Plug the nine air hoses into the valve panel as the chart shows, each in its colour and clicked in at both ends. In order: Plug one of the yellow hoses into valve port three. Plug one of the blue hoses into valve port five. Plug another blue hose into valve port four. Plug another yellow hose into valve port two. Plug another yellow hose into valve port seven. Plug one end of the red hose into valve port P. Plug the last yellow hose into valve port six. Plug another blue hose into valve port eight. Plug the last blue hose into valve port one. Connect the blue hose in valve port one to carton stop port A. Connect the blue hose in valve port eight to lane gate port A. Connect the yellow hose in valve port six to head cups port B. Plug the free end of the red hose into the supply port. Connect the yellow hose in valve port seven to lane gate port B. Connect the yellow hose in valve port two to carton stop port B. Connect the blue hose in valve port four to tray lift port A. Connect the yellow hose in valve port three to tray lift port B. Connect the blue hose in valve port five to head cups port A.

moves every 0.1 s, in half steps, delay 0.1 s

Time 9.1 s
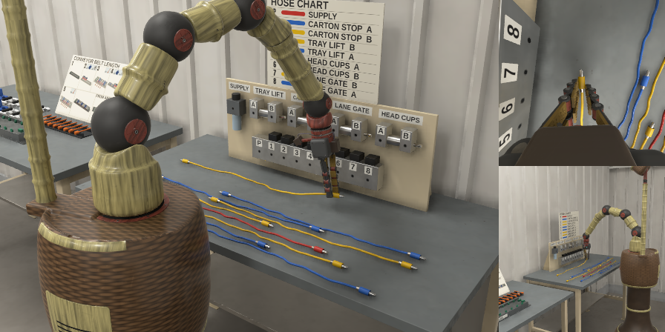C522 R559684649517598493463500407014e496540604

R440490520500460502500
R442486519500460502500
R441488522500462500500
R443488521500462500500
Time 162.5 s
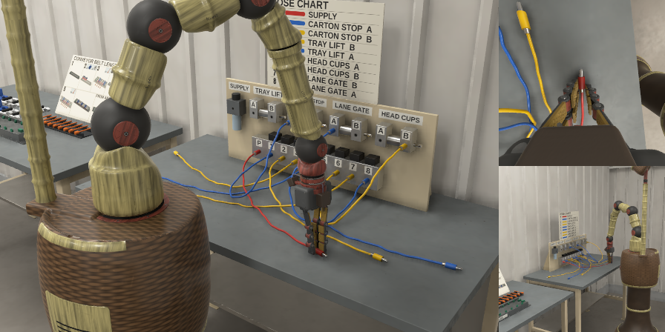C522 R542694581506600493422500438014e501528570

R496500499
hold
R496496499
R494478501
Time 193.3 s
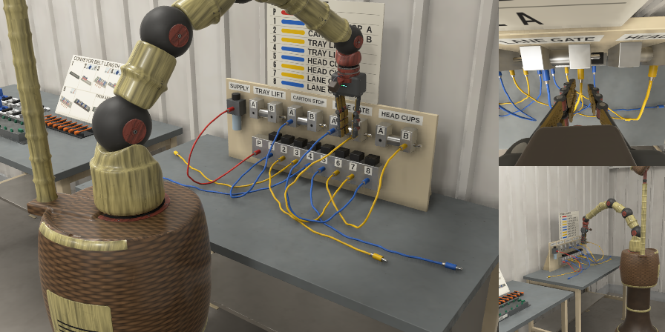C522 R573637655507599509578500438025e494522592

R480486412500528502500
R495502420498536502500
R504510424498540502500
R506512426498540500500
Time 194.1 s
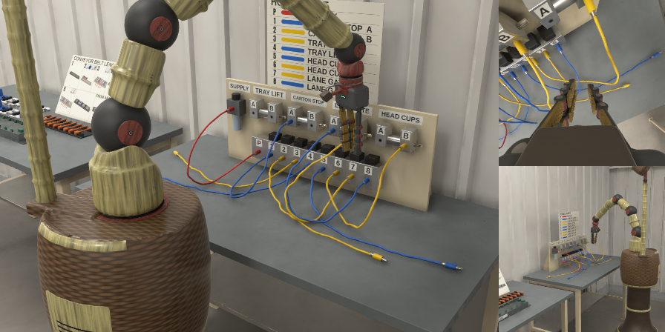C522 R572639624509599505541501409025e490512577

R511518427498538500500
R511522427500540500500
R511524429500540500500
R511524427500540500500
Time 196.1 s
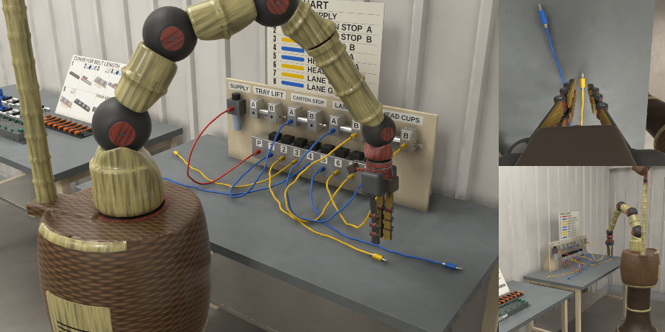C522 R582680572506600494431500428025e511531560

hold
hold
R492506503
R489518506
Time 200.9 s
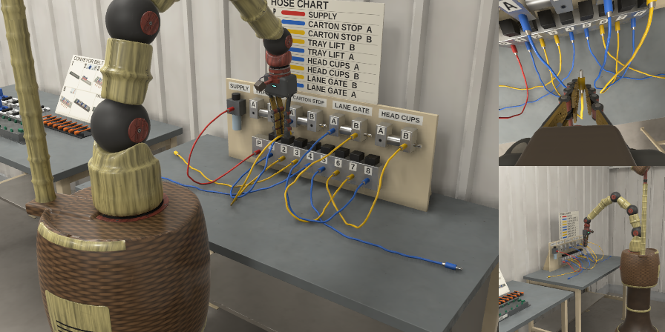C522 R526638661506600506570500429013e467506589

R559510580502478500500
R553524568502490500500
R540524550
R528510534
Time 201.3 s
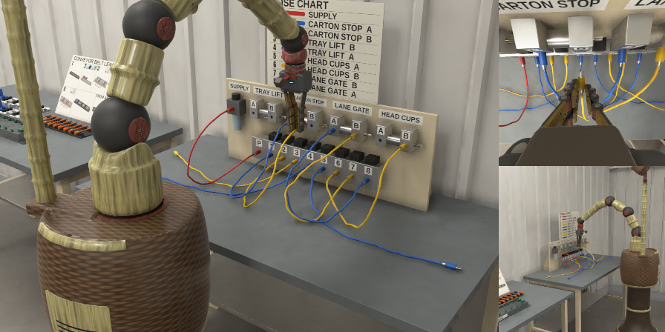C522 R537641677505600506579500439013e476516600

R512498514504500497500
hold
hold
hold
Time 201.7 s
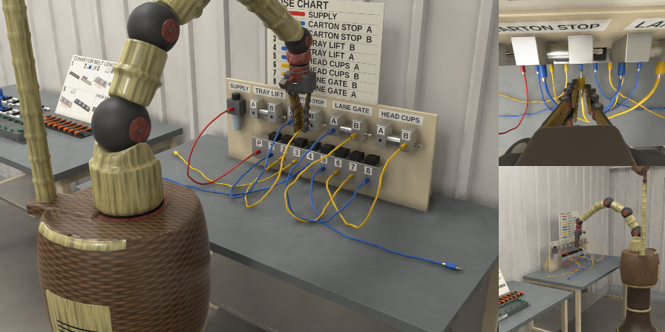C522 R540642680506600508579500439013e479520603

hold
hold
hold
R505494505
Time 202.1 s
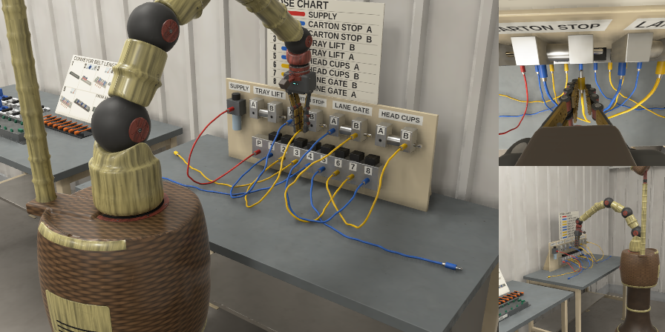C522 R540642681506600508579500439013e479520603

R510494511
R515496516
R512498514
R510494515502500500500
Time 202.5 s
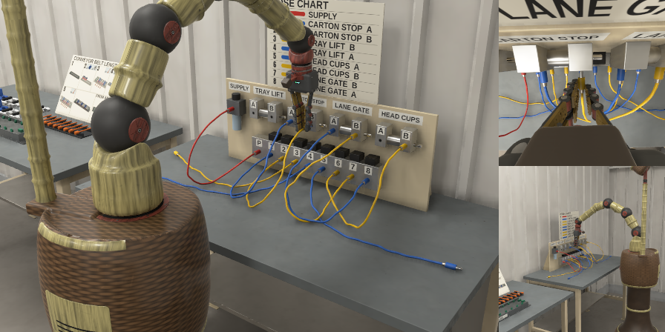C522 R542642683506600508579500439013e480522605

R510492513
R513492516
R515490518
R515490518
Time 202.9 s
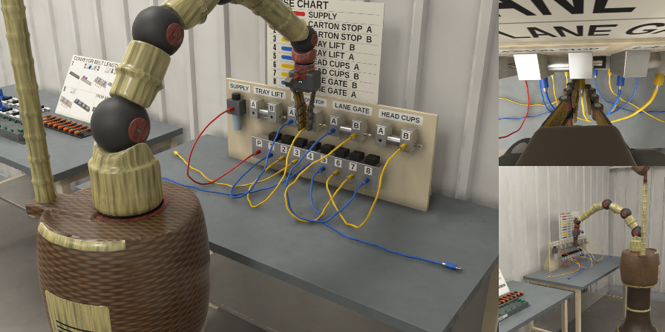C522 R544642685505600507579500439013e482524607

R515490520
R515490520
R510490513
R505492505
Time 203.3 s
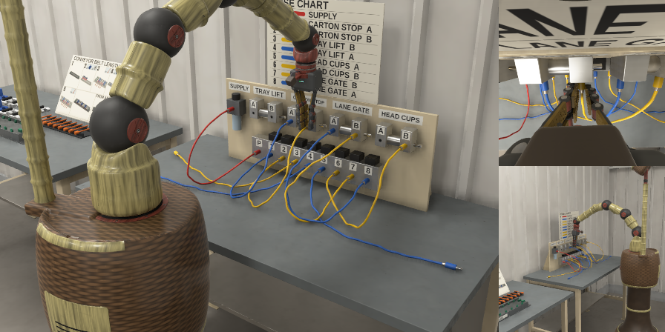C522 R545642686504600506579500439013e483527608

R500494498
R497494496
hold
hold
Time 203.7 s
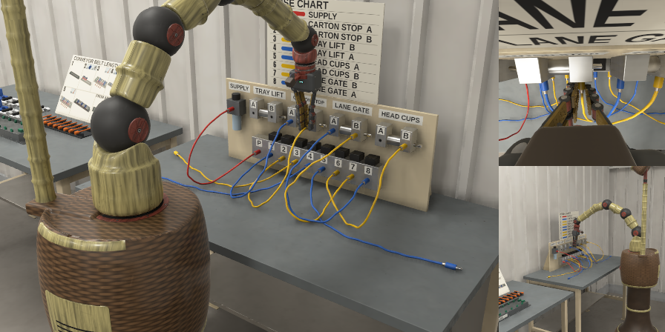C522 R544642686505600508579500439013e482525607

R500494498502500500512
hold
hold
hold
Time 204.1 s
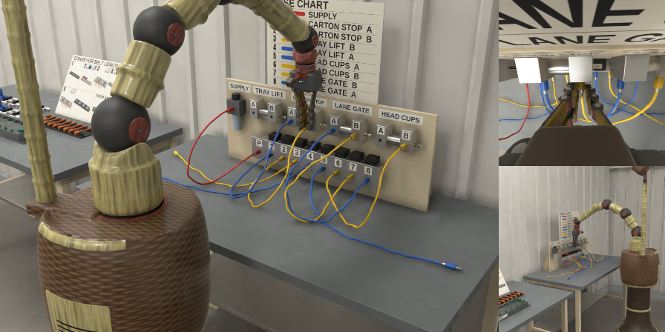C522 R545642686505600508579501439013e482525607

hold
hold
hold
hold
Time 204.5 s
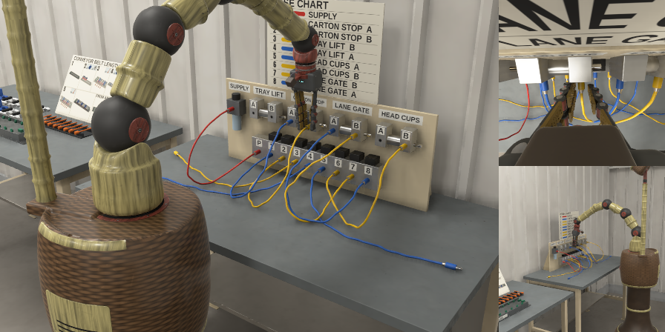C522 R545642686506599509579501439025e482524607

R495494497
R488480488
R476466477
R448458466500498498500
R419464464500494500500
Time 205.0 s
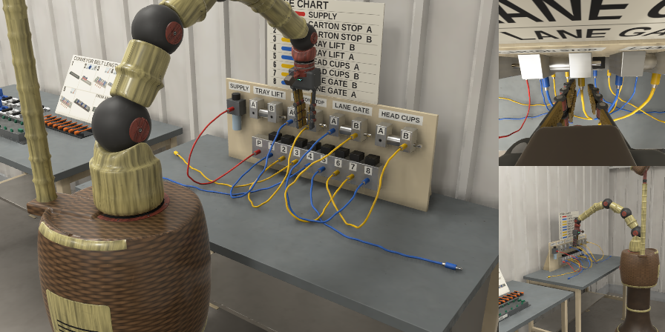C522 R543639684506599509579501439025e480521604

R396478482498486500500
R388490508498480500500
R384502524498474500500
R388506532498470502500
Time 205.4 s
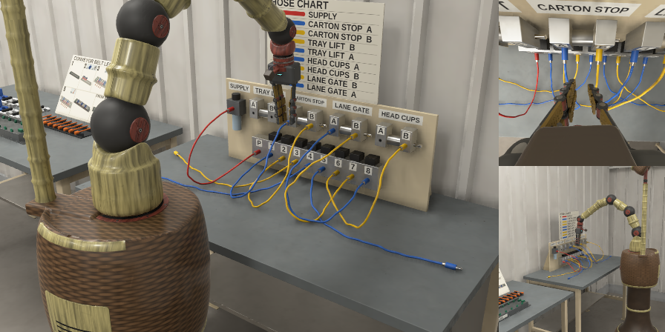C522 R525634680506599509584500446025e469512600

R388508532498470502500
R388508532500470502500
R390508534500470502500
R392508533500470502500
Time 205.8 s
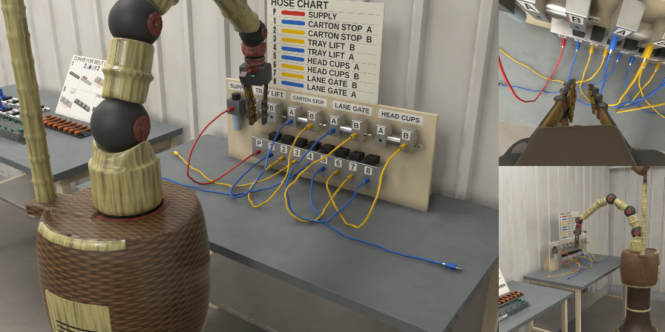C522 R502636687504600509593499464025e460510602

R392510535500470502500
R392510535500470502500
R392510535500470502500
R392512535500468502500
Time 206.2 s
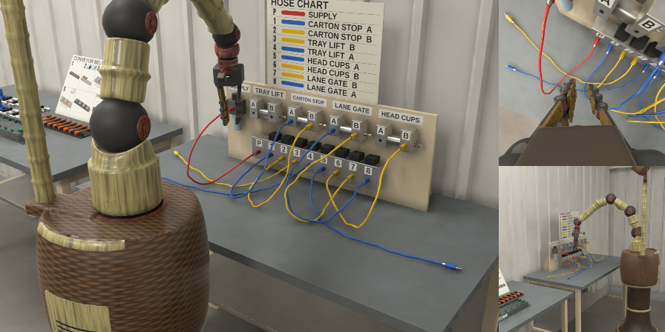C522 R480639695502600509599500484025e451511606

R395514537500470502500
R395516537500470502500
R396520537500470502500
R396520535500470502500
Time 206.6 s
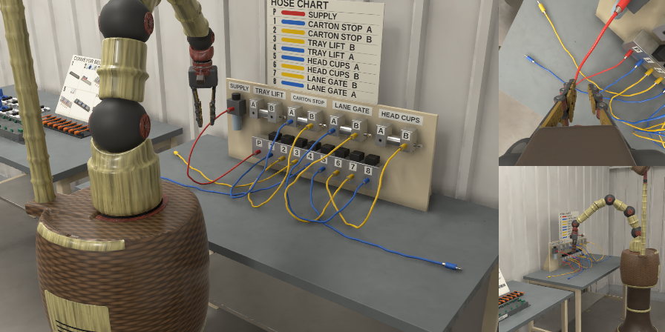C522 R459642703500600509600500505025e443513611

R396520535502470500500
R395520537502470500500
R394520535500470502500
R398524534500470502500
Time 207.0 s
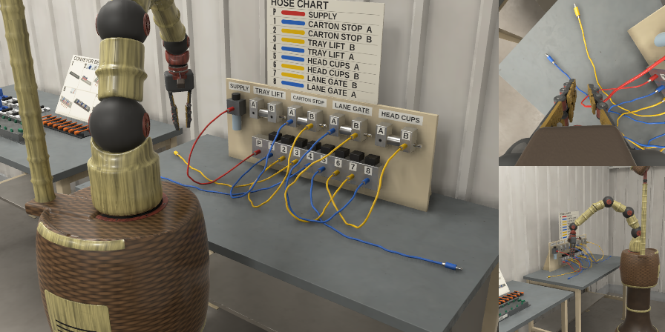C522 R437647710499600508597499526025e434518618

R410540533502470502500
R423562526502470502500
R440584520500470502500
R454596515500472502500
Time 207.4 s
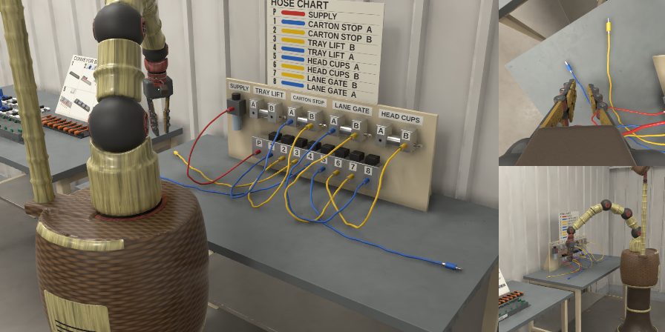C522 R418656717497600508589499545025e426526625

R463594512502476502500
R467582509502482502500
R473558506
R479536505
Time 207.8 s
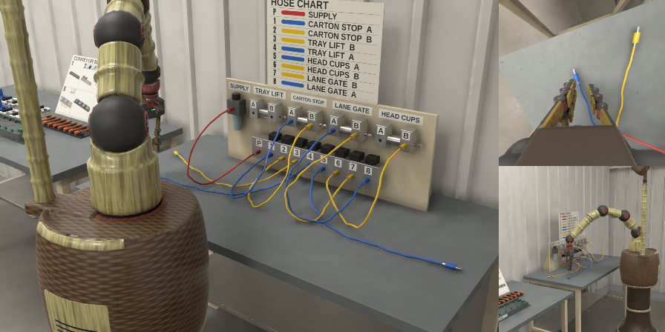C522 R409674721495600506580500560025e421539634

R488514502
hold
hold
hold
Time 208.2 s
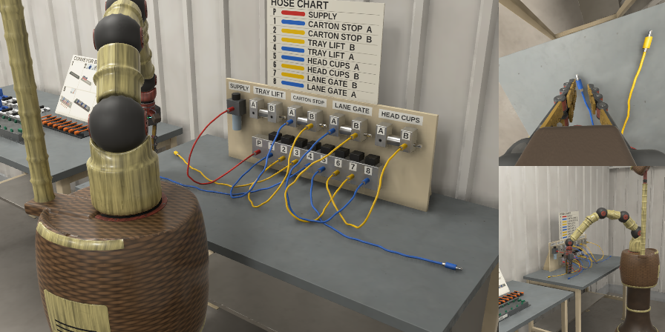C522 R406680722495600507580500561025e419543636

hold
hold
hold
R503496495
hold
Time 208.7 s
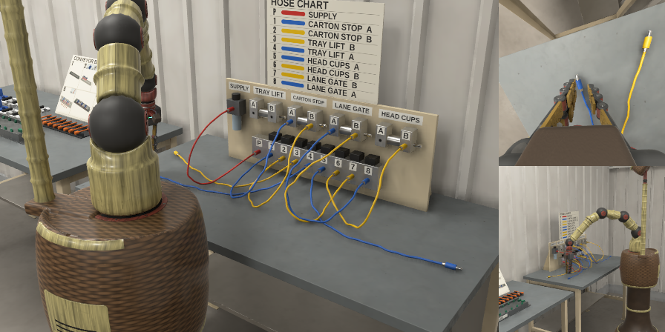C522 R406680722495600507580500561025e419543636

hold
hold
R505504491500494500500
R508514485500486500500
R511530478500478500500
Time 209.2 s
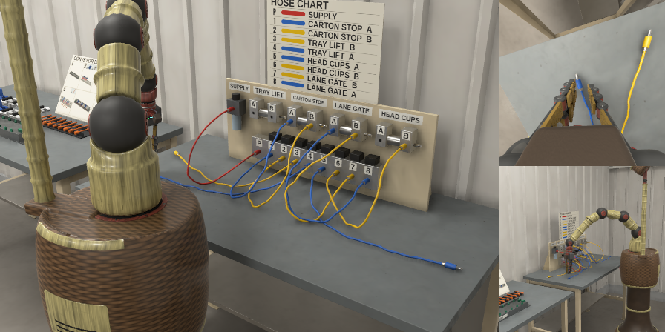C522 R407680721495600507579500561025e420543636

R511538478500474500500
R507542483500472500500
R504540489502476500500
R501536494502486500500
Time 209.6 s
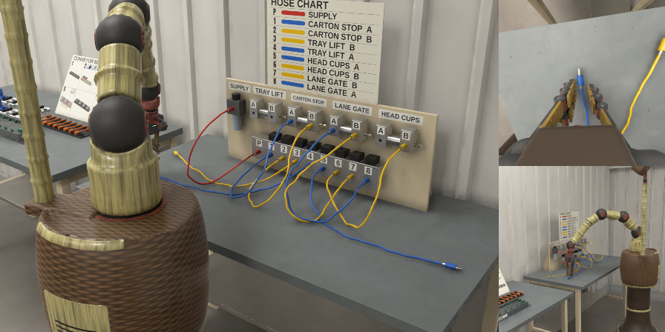C522 R409688718494600506567500574025e421547637

R501528496
R502512498
R502502498500500500500
hold
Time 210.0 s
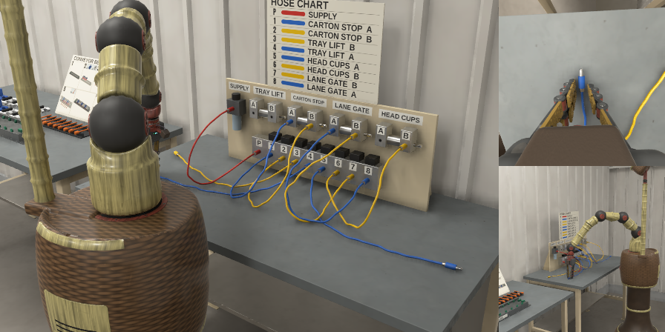C522 R409693717493600506563500578025e421550638

R502502498500500500475
hold
hold
hold
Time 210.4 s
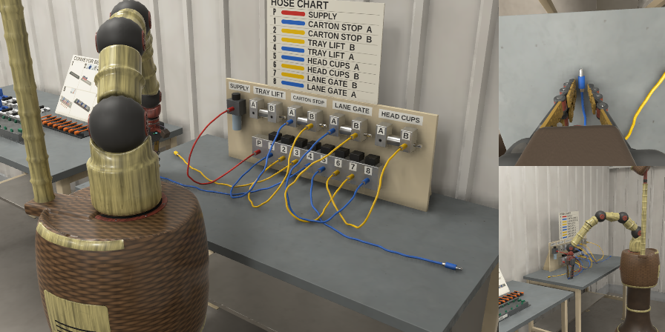C522 R409694717494600505562500578026e421551639

hold
hold
hold
hold
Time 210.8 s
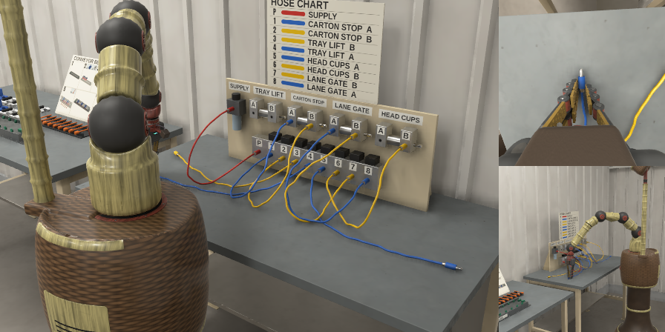C522 R409694717493600505563500578014e421551639

hold
hold
R504496497
R505478495
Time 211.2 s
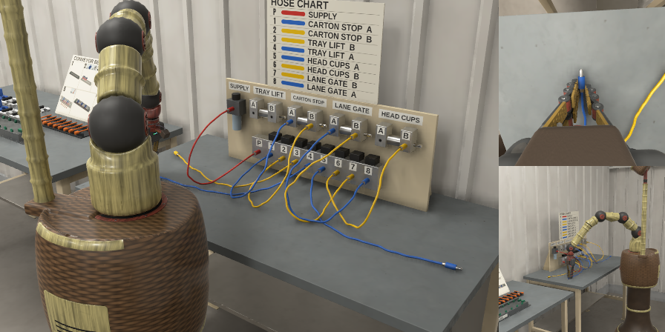C522 R409694717493600505563500578013e421551639

R507452491502502500500
R511416482502512500500
R517394469500522500500
R523386464498532500500
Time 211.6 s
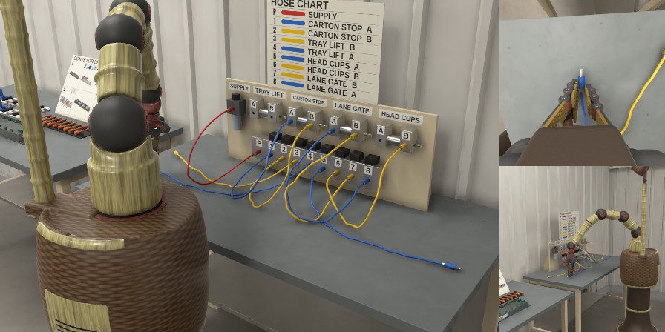C522 R410686716494600506565499576013e421544635

R528390459498538500500
R535404450498542500500
R544420434498542500500
R554442419498542500500
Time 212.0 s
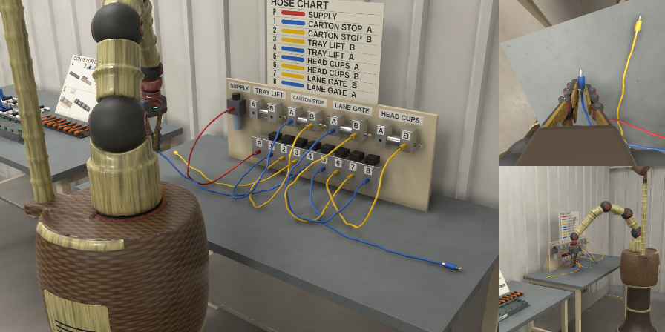C522 R415665708495600508581499558013e424526624

R563456411498542500500
R568464408498542500500
R571464412498542500500
R578466417498542498500
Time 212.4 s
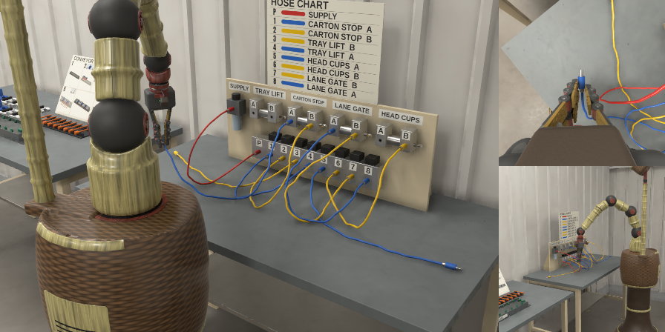C522 R427656692497599510595500532013e430514610

R586466428498542498500
R598468452498542498500
R604466481498542500500
R604466518498542500500
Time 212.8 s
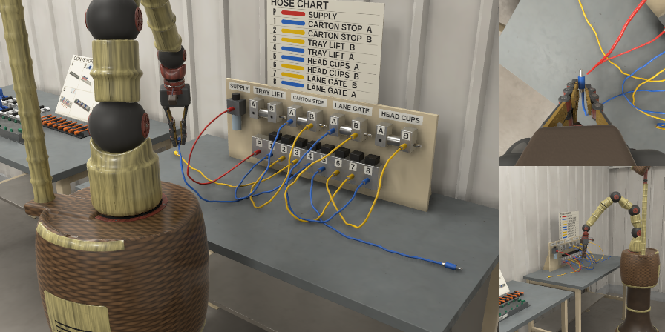C522 R443650678499599510600500504013e436506598

R599466547498542498500
R592466566500542498500
R585466574500540498500
R583464574502540498500
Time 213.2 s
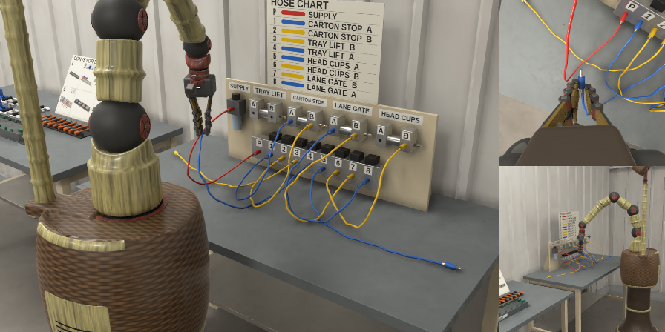C522 R463644686501600509597501476013e443507601

R581466574502542498500
R581472576502542498500
R575486579502538498500
R569508578502526498500
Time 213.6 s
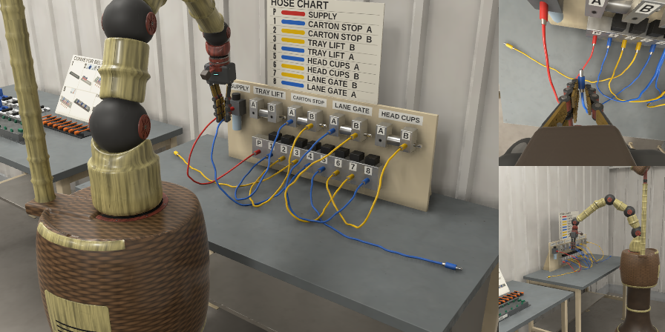C522 R479638701504600507586500449013e450513610

R560526569502514498500
R545524552
R532510533
R516498514
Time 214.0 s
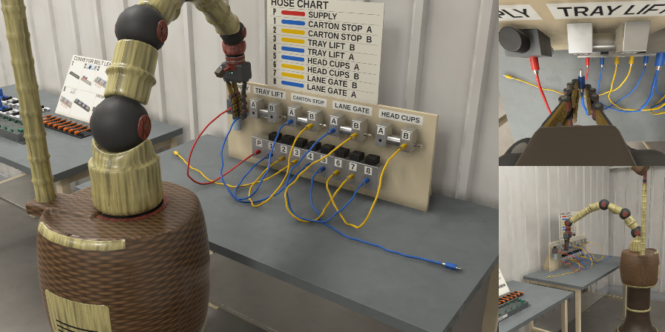C522 R491641716506600506579499438013e457525621

hold
R499496496
hold
hold
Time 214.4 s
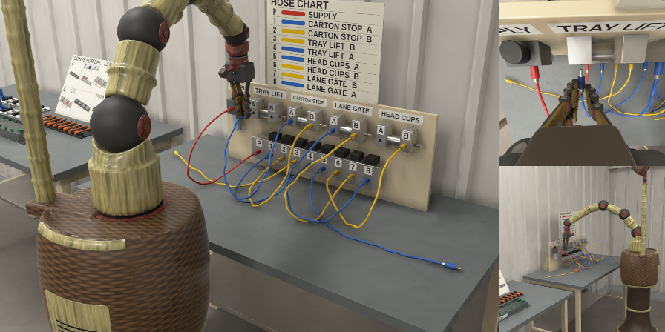C522 R493641718506600507579499439013e458527622

hold
hold
R504496499502500502500
R507496505
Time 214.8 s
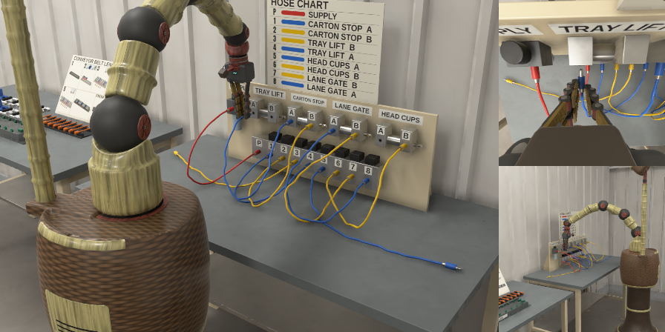C522 R493642718506600507579499439013e458527623

R512496510502500502500
R514496512
R514494512
R512492512
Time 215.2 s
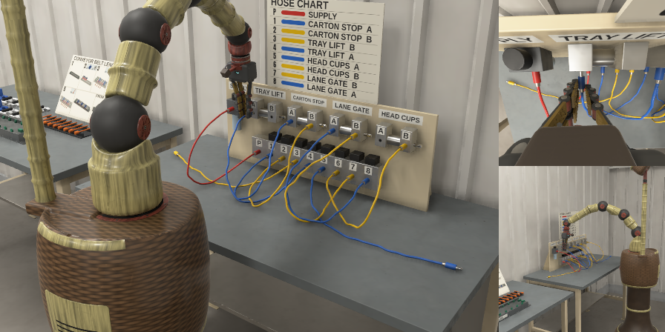C522 R494642720505600508579501439013e459529624

R515490516
R517490518
R517490516
R519490517
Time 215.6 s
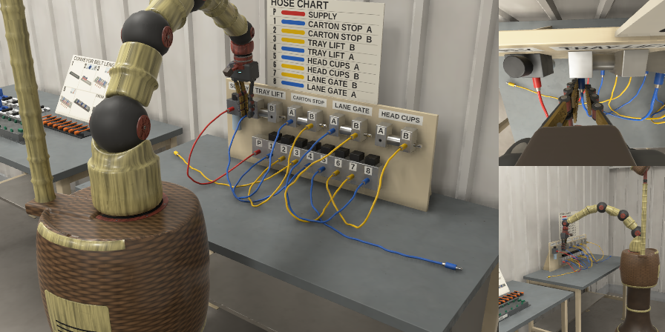C522 R496642722504600507579501439013e460532626

R517490518
R512490510
R507492503
R501494496
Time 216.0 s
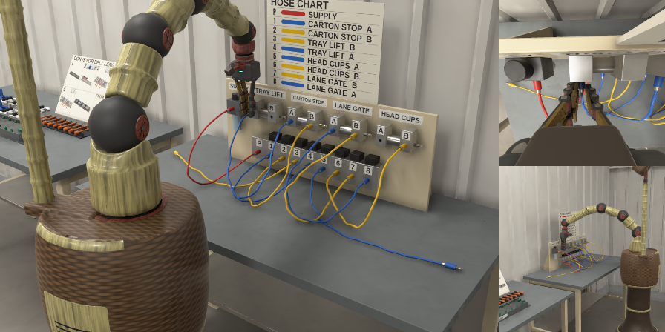C522 R497642723504600506579501439013e461534627

R499494494
hold
hold
R501492496502500500512
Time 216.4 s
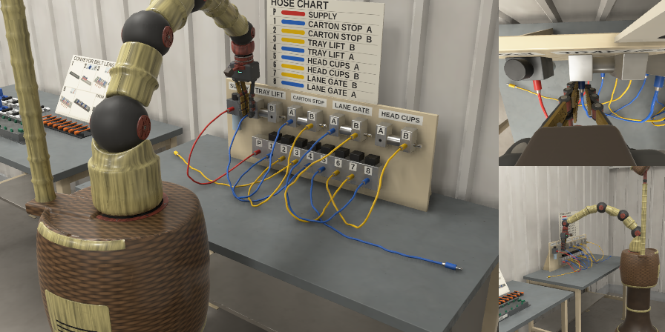C522 R496642723505600508579501439013e460531626

hold
hold
R501494496
hold
